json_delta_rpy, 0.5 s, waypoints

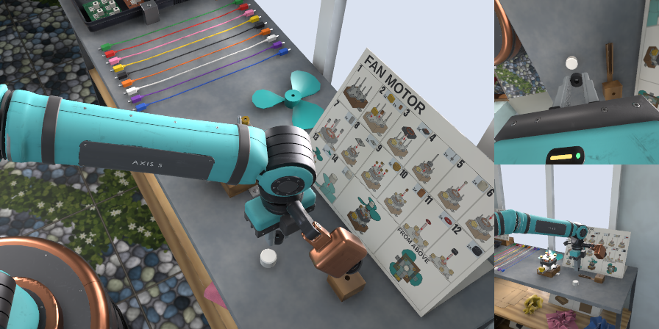R 694 -108 107, 0 -1 -100, 96 27 0, 21. Camera 542 -517 926, 13 57 -81, 97 -23 0

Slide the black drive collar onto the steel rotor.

{"arm": {"position": {"x": -15.8, "y": 190.9, "z": 101.5}, "rotation": {"roll": 0.3, "pitch": 0.1, "yaw": 0.0}, "grip": 0.00}}
